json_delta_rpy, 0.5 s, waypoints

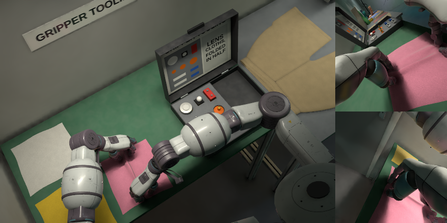R 455 457 21, 0 1 -100, -25 97 1, 16, tips 22 38 153, 30 81 155, 6 69 155. L 648 509 21, -1 0 -100, -25 97 0, 32, tips 22 -40 154, 30 -89 155, 6 -94 155. Base. Camera -17 433 1490, 48 -10 -87, -27 -96 -4

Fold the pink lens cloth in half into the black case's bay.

{"right": {"position": {"x": 1.3, "y": -0.9, "z": -3.4}, "rotation": {"roll": -0.3, "pitch": -0.1, "yaw": 0.0}, "grip": 0.00, "thumb": {"thumb_x": -0.3, "thumb_y": 8.6, "thumb_z": -0.1}, "index": {"index_x": 1.0, "index_y": -0.5, "index_z": -0.2}, "middle": {"middle_x": 0.0, "middle_y": -8.0, "middle_z": 0.1}}, "left": {"position": {"x": 0.6, "y": 0.6, "z": -2.9}, "rotation": {"roll": 0.2, "pitch": 0.0, "yaw": 0.0}, "grip": 0.12, "thumb": {"thumb_x": 0.0, "thumb_y": -7.5, "thumb_z": -0.4}, "index": {"index_x": 0.0, "index_y": 1.3, "index_z": -0.1}, "middle": {"middle_x": 0.0, "middle_y": -0.4, "middle_z": 0.0}}}
